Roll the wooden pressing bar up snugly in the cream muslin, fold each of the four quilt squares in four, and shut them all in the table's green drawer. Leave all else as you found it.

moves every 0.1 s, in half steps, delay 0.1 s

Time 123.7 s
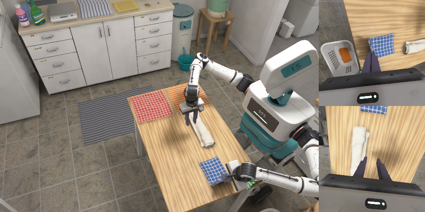C548 R543783476507600497406505468037e560724551 L579791391492597524469475592002e655727353

R494494518 L488490534472500492500e446456546
R494496520 L486494536472500490500
R492496522 L488496536472500490500
R492494522 L488502538472500492500
R492492522 L486506538472500492500
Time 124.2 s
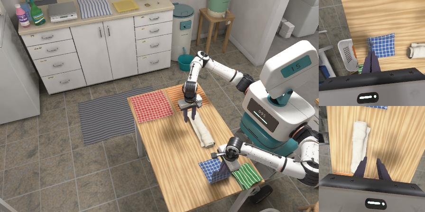C548 R541782482507600497406505468037e561725555 L576789401501600497468503595002e640717367

R492494524 L486512540472500490500
R492494524 L486514540474500490500
R492494524 L488518540476500492500
R492494522 L488520538476500494500e452500574
R494494520 L488526536478500494500e454506576
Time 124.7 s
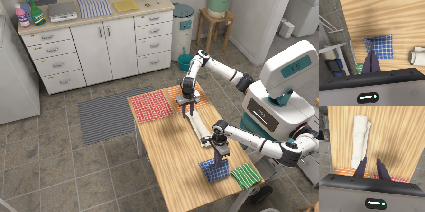C548 R539780488507600497406505468037e563726559 L573792411509596473469529591002e625716387

R494496518 L488530534480500492500
R494496516 L490530530482500492500
R496496512 L490526524486502496500
R498498508 L496516512492502498500
L498506504498500500500
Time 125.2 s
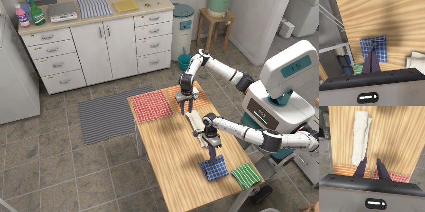C548 R537779493507600497406505468037e563726562 L570800419515589457471545584002e616721402

hold
hold
hold
Le498508494
Le496520486
Le494526486
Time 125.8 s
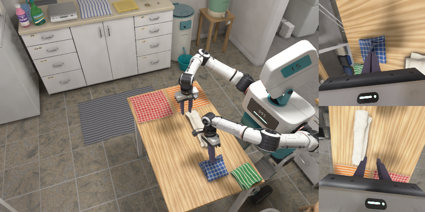C548 R537779493507600497406505468037e563726562 L570800420515589457471545584002e616723401

L500506504498500500500
L498512508494500498500
L496518512492500498500
L494522514492500498500
L494522514492500498500
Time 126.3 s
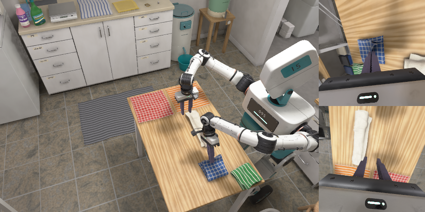C548 R537779493507600497406505468037e563727562 L569803421516587454472549582002e613728405

L496520514492500498500
L496518512494500498500
L496514510496500498500
L498510506
L500504504498502500500
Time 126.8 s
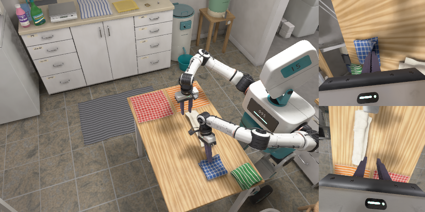C548 R537779493507600497406505468037e563727562 L568808425518584449473554579002e611732411

L500500500
hold
hold
hold
L500498500500500500510
L498496502500500500515
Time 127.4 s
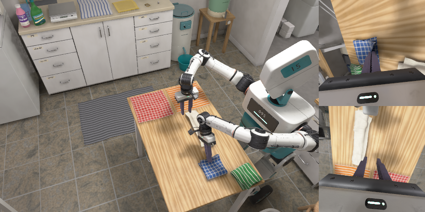C548 R537779493507600497406505468037e563727562 L568808425517584448473555579002e611732412

hold
L500498504500500500504e498508498
L498498506
L496500510502498500500
L496504516506500502500
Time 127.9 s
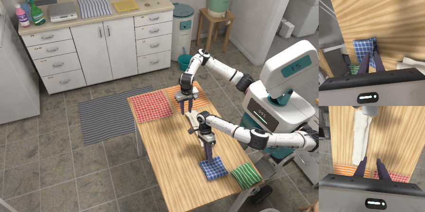C548 R537779493507600497406505468037e563726562 L567807426517584448473554579018e610733412

L494506522508500502500e500512496
L492504524510500504500
L490502524510500504500
L490500524510500504500
L492500526510500504500
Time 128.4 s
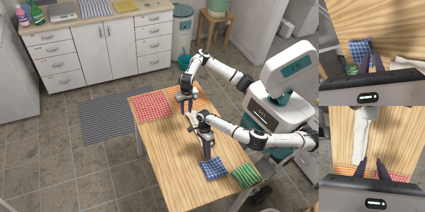C548 R537779493507600497406505468037e563726562 L565808432515588455471547583018e610735412

L496496518512500504500
L502488510516500504507
L512470506522500508500
L522452508526500510516
L530438510528500510500
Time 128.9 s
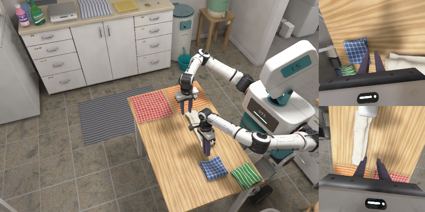C548 R537779493507600497406505468037e563726562 L566803436510595470469532590018e613730401

L534434510528500508522
L532440508524500506500
L526452506518500504500
L514474504512500502500
L504492502
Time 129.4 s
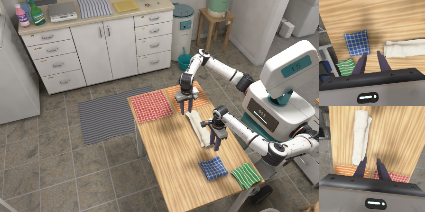C548 R537779493507600497406505468037e563726562 L574788438502600491468510594040e621725386

hold
hold
hold
hold
R508498490 L506496490500510500500
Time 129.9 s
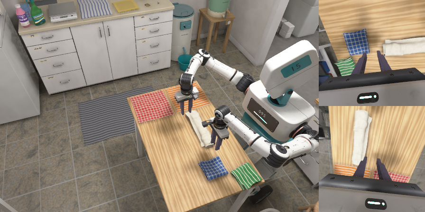C548 R537779493507600497406505468037e563726562 L574788438503600492468509594040e621725386

R516496480500498502500 L512492480502520498500
R522496472 L516490472502526498500
R522496472500496502500e498484484 L518490470502528498500
R524496470 L518488470502530498500
R526494470500496502500 L520488468502532498500
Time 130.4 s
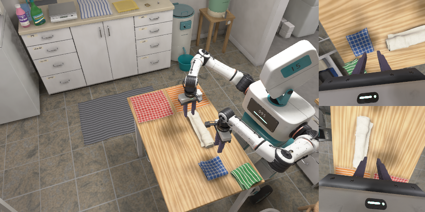C548 R543778486505600497406504465037e563724558 L578785431502600493491507599040e625726379

R526494468500496502500 L520488466502534498500
R526496466500496500500 L522488466502534498500
R528496464500496500500 L522488464502536498500
R528494464500496502500 L522486464502536498500
R528494464500496502500 L522486464504536498500
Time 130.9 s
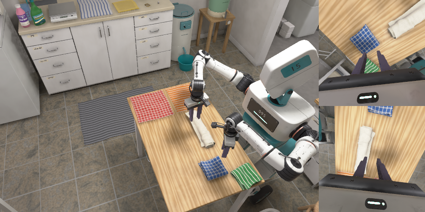C548 R550776477504600498408503462037e561721551 L584782422501600495524505597040e632727369

R528494464500496502500e498480470 L522486464502536498497e534494470
R528494464502496502500 L522486464502538498500e536490472
R530494466500496502500 L522486464502538500500e534496474
R528496466500496500500 L522488464502536500500e536494474
R526494466500496500500 L522486464502534498500e538486478
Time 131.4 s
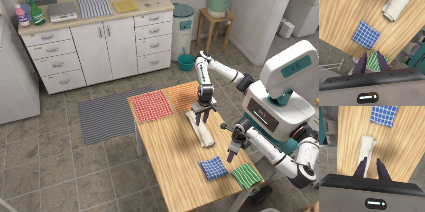C548 R558775467502600499409501458037e561716542 L590778412500600497556502583037e642726361

R526494466500496502500 L520486466502534498500e534492480
R526496468500496502500 L520488468502532500500e530502480
R524496470500496502500 L520488470502530500500
R522496472 L518490470502530500500
R520496474500498500500 L516490472500528500500e528496486
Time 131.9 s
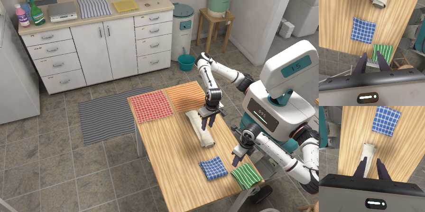C548 R565774459500600499411500455037e561713534 L596775403500600499578500562037e650726356

R520496476500498500500 L514492476500524500500e530484490
R518496478500496502500 L512492480500522500500e526488492
R514498482 L512494482502518500500
R508498490 L506496488500510500500
L502498496
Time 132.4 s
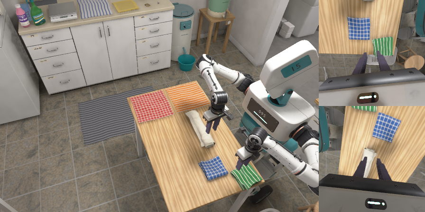C548 R569773453499600500411499454037e561712528 L599773398500600500588500547037e656725353

hold
hold
B499500499
B492500494
B478500485
L502498502500500500500 B463501475
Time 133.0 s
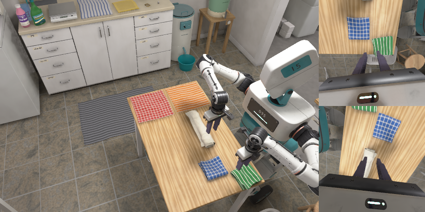C548 R570773456500600500411500455037e566712532 L599773399500600500589500546037e657725356

R504498504500500500500 B452502467
L502498502 B445502462
L500500502 B443502460
L500500502 B445502462
B453501467
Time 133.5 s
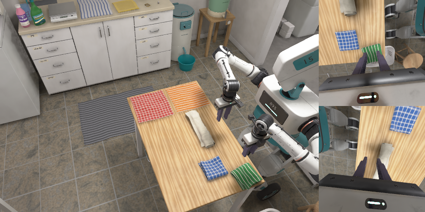C548 R594773481500600500406500467037e600712558 L615773421500600500594500533037e666725370

B465501475
B480501485
L498502496 B494500494
B501500495
B502500490
